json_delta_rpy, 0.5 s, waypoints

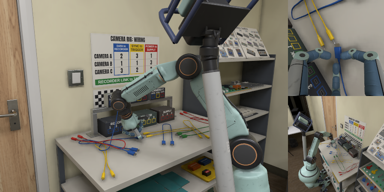R 465 133 873, 15 -53 -83, -18 81 -55, 26, tips 0 -21 133, 18 10 133, -18 11 133. Base. Camera -403 773 1296, 77 -61 -20, -62 -79 0

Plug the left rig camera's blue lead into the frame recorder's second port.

{"arm": {"position": {"x": -1.0, "y": 8.4, "z": 2.0}, "rotation": {"roll": -0.7, "pitch": 0.7, "yaw": -25.8}, "grip": 0.12, "thumb": {"thumb_x": 0.0, "thumb_y": 4.2, "thumb_z": 0.1}, "index": {"index_x": -2.7, "index_y": -1.1, "index_z": -0.3}, "middle": {"middle_x": 3.4, "middle_y": -2.0, "middle_z": 0.0}}, "base": {"forward": -0.4, "left": -0.2, "turn_left": 0.0}}
